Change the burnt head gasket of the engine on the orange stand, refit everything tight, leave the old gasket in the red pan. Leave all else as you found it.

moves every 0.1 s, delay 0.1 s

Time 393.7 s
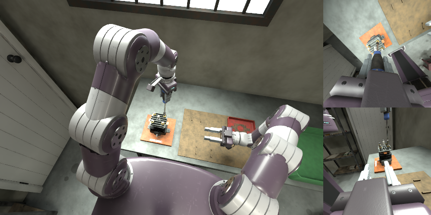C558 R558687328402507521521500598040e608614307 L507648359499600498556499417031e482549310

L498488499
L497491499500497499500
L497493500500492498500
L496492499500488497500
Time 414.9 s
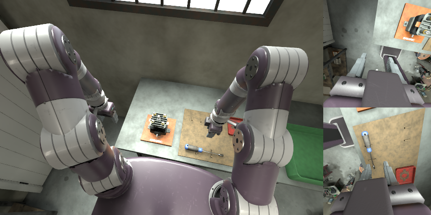C558 R562679330501600501522499597036e560554305 L439663335500600500598500479060e450545303

R497490506
R500497502
hold
hold
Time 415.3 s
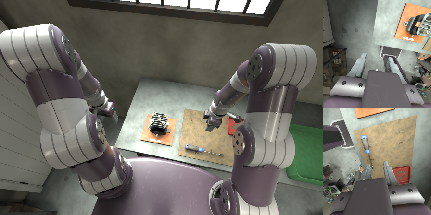C558 R561675333500600500522500597036e559553304 L439663336500600500598500479060e450545303

hold
hold
R501499498
hold
hold
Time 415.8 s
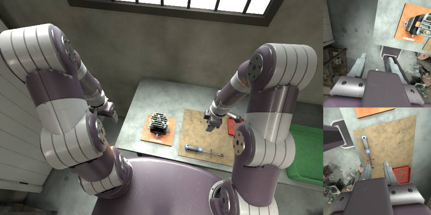C558 R561675332500600500523500597036e559553304 L439663336500600500598500479060e450545303

hold
hold
hold
hold
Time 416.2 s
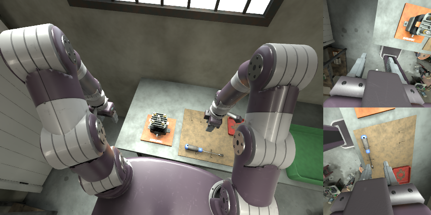C558 R561675332500600500523500597036e559553304 L439663335500600500598500479060e450545303

hold
hold
hold
hold
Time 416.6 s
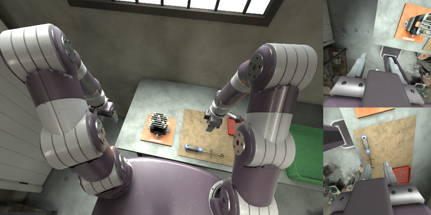C558 R561675332500600500523500597036e559553304 L439663335500600500598500479060e450545303

done
